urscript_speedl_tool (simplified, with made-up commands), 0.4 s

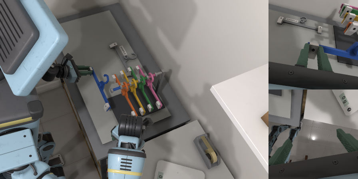R 50 992 335, 0 100 0, 77 1 -64, 110. L -142 1156 793, 80 45 40, 44 0 -90, 20. Base. Camera 2072, 7 86 51, 100 -8 0

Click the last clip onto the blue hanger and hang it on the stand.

right: speedl(in_tool([0.000, 0.000, 0.000, 0.00, 0.00, 0.00]), a=5)
right: rq_move(0)
left: speedl(in_tool([0.027, 0.274, 0.009, 0.00, 0.34, -0.01]), a=5)
left: rq_move(254)
set_base([0.000, 0.000, 0.000])
